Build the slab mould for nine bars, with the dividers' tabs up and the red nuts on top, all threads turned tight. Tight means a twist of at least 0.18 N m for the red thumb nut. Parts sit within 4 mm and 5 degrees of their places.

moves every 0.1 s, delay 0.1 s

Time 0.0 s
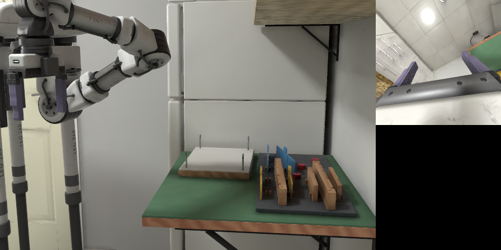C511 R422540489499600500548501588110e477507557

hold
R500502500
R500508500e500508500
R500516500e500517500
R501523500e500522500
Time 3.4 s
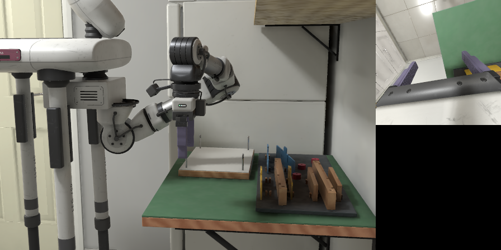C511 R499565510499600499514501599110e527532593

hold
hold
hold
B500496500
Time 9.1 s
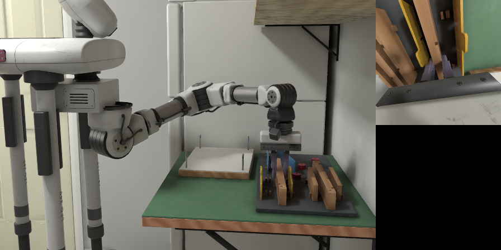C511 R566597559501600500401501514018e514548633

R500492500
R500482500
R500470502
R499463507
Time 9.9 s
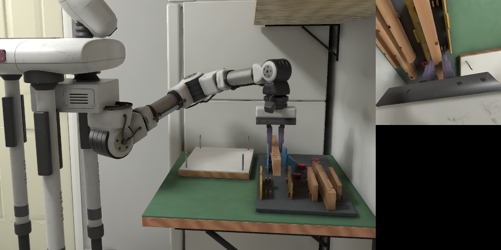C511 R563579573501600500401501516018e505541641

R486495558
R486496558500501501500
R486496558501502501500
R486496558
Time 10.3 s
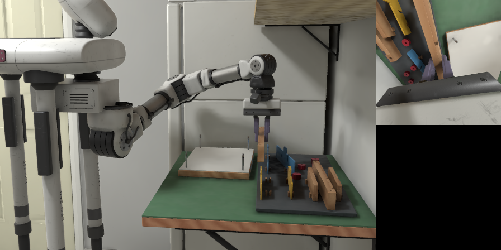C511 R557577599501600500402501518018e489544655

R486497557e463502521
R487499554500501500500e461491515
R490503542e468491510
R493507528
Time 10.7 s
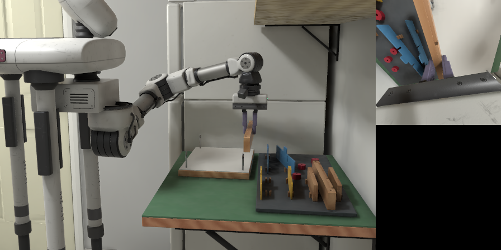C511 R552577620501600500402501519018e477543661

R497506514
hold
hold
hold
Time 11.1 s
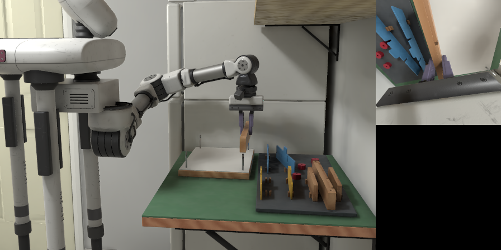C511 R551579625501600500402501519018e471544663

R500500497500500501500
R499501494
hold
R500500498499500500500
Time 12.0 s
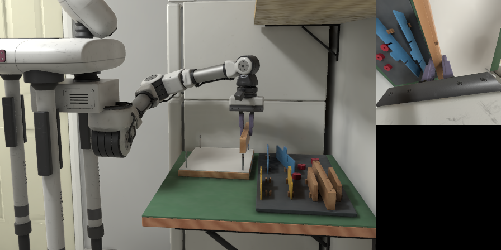C511 R551579623500600499402500519018e472544663

R500504500
R499505500
R499506500
R500507500
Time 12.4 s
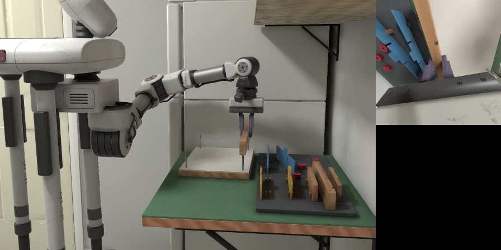C511 R551580623501600500402501519018e472544663

R500508500
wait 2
R500502500
R500497500
R500495500
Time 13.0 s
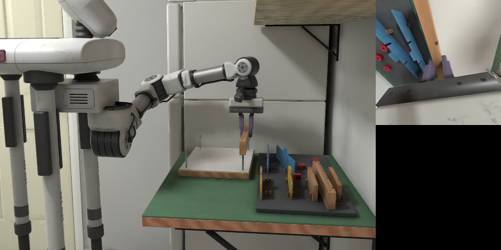C511 R551580623500600500402500519018e472544663

hold
hold
hold
R500501500
R500502500500500501500
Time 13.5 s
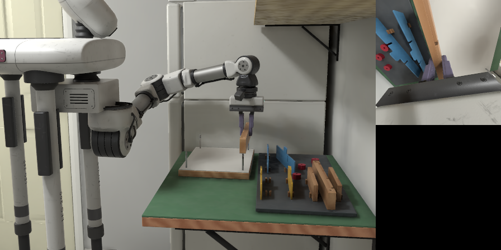C511 R551579623500600499402500519018e472544663

R500503501
R500505500
R500506500
R500508500
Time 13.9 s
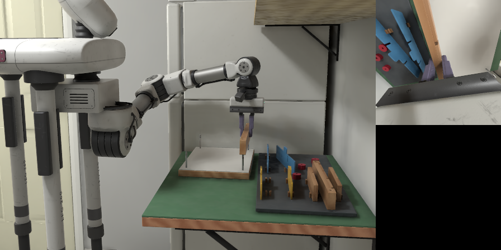C511 R551580623500600500402500519018e473544663

hold
hold
R500502500
R500497500
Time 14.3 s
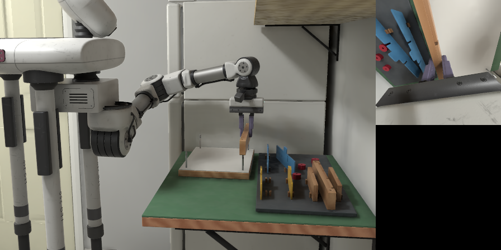C511 R551580623500600500402500519018e472544663

R500496500
hold
R500498500
hold
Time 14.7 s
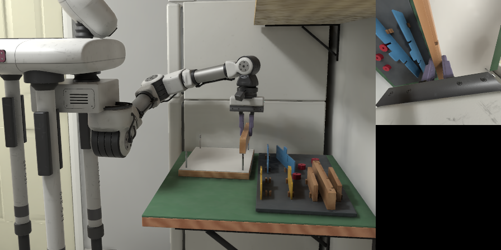C511 R551579623499600499402499519018e473544663

hold
hold
R500501499
R501502499
R501503500
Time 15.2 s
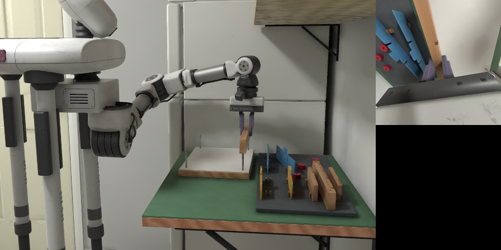C511 R551580623499600499402499519018e473544663

R500504500
R499506500
R500507500
R500508500
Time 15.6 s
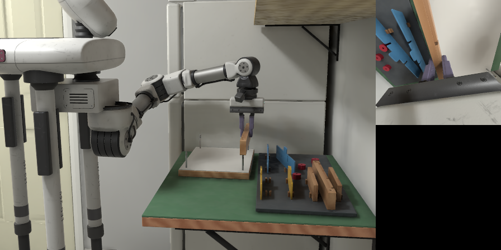C511 R551580623500600500402500519018e473544663

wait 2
R499502500
R499497500
R499495500
hold
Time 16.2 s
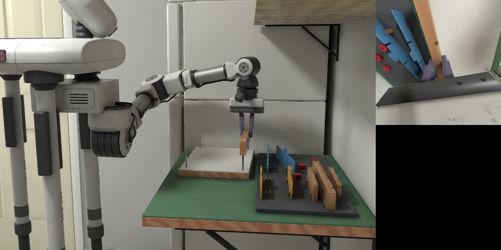C511 R551580623499600499402499519018e473544663

hold
hold
R499500500501499499500
R499501500
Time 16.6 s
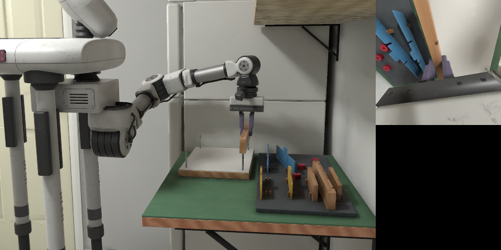C511 R550579623500600500402500519018e472544663

R499503501
R499505501
R500506500
R500507500
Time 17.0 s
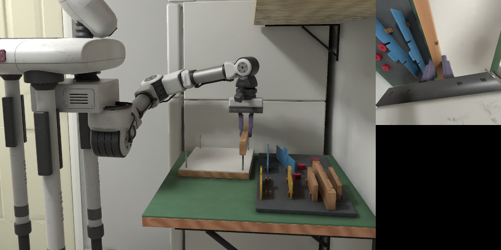C511 R550580624500600500402500518018e472544663

hold
hold
R501501500
R501496499
R501495499
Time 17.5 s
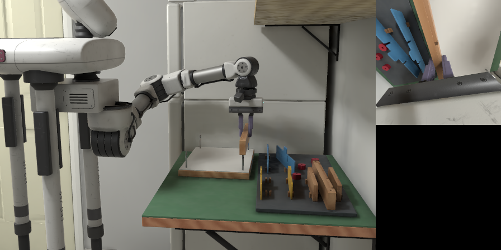C511 R550580624500600500402500518018e472544663

R500496500
hold
R500499500
hold
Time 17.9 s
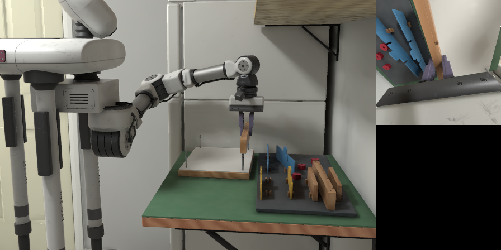C511 R551579623500600500402500518018e472544663

R500500499
R500502499
R500504499
R500505500
R500506500
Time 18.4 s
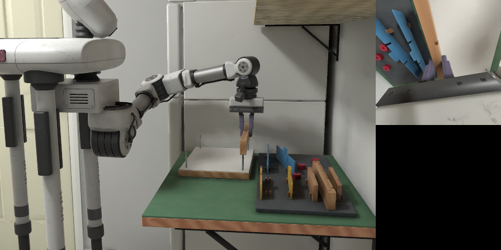C511 R551580623500600500402500518018e472544663

R500507500499501501500
hold
hold
R500501501
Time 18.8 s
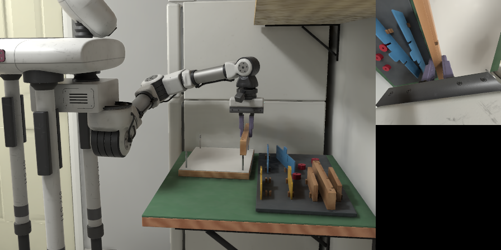C511 R551580623500600500402500518018e473544663

R500496502
R500495501499500500500
hold
hold
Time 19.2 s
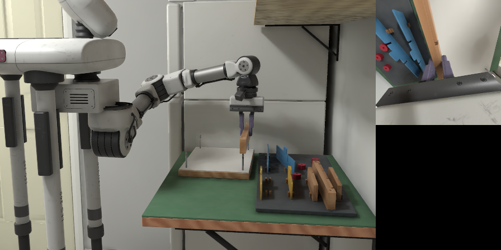C511 R551579623499600499402500519018e473544663

R500499500
hold
R500500501
R500502501
R500504501
R500505501
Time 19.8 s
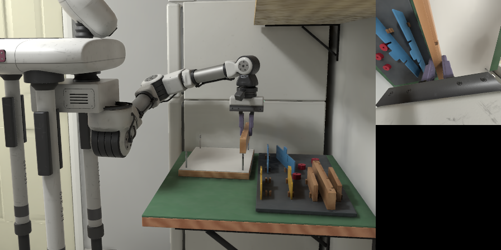C511 R551580624500600499402500519018e472545663

R500506500
R500506500
R500506499
hold
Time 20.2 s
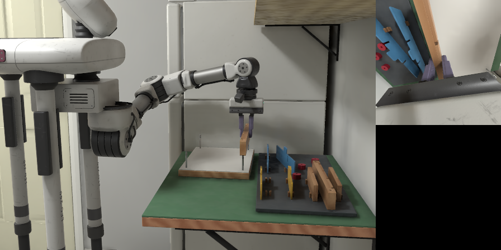C511 R551582625500600500402500519018e472545664

hold
hold
R499508497
R499517497
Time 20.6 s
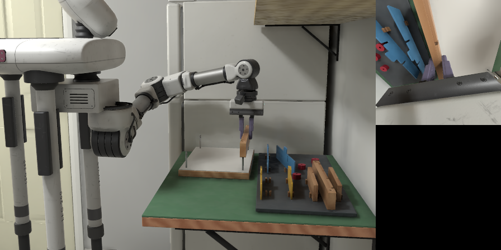C511 R551583625500600500402500519018e472546664

R499522497
R500523497
R499518497
R499512497
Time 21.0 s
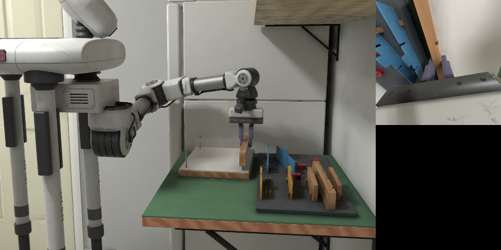C511 R551592625500600500402500518018e472550665

R499506497
R500502497500500501500
hold
hold
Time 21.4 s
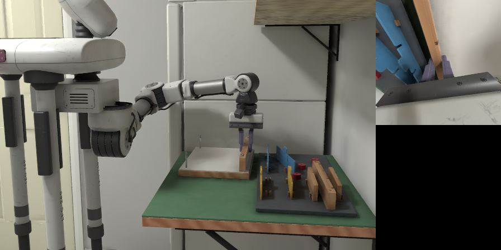C511 R551594625500600500402500519018e472551666

R499502497500500500515
hold
hold
R500501498
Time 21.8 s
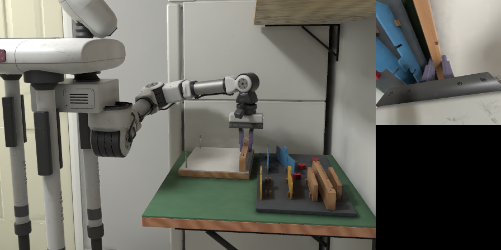C511 R551594624500600500402500519023e472551666

hold
hold
hold
R500486500
R502474498500500500504
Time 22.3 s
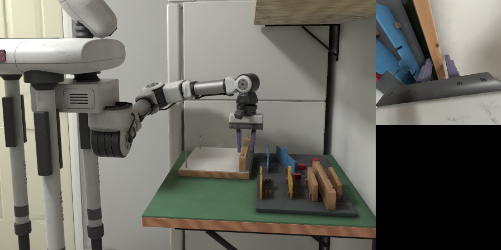C511 R551594624499600500402499519033e472550665

R511471488
R521476477
R532487465500499500500
R540498457500498500500
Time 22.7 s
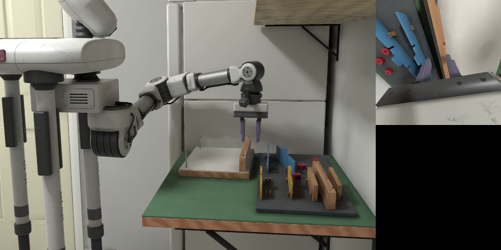C511 R557582617499600500402499519037e483544659

R543503453
R543505453500499499500
R543506453500498499500
R543506453500498499500
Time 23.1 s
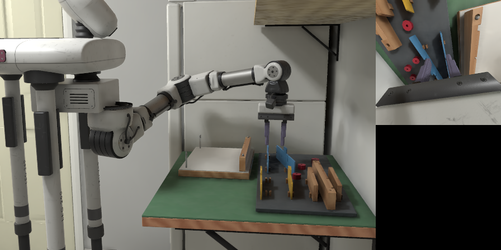C511 R575583597499600500401499516037e504543643

R543506453
R541507456500499499500
R533509465
R523510476500499499500
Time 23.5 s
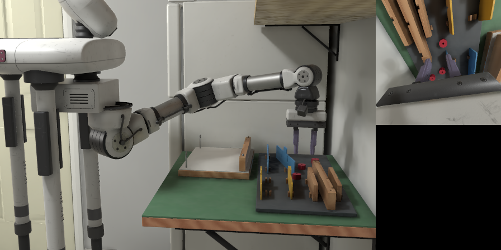C511 R593586577499600499401499514037e520546623

R512507488
hold
hold
hold
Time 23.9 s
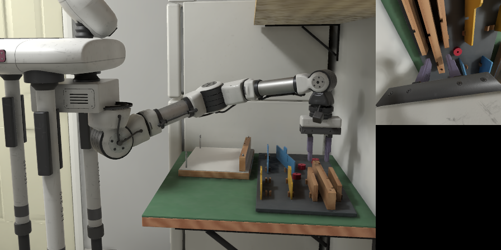C511 R597588572500600499401500514037e522547620

hold
hold
R501506500
R501513500
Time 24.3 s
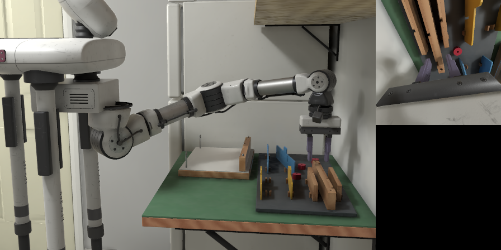C511 R597588572500600499401500514037e522547620

R501517500
R500516500
R500513499
R500509500
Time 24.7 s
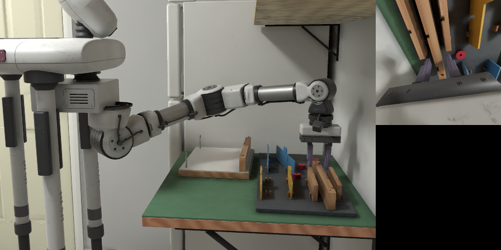C511 R597595572500600499401500514037e522550621

R500505500
hold
hold
R500500500500500500463
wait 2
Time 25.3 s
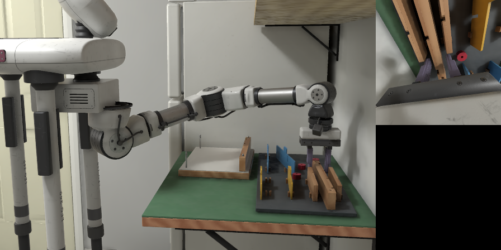C511 R598597572500600499401500514037e522551622

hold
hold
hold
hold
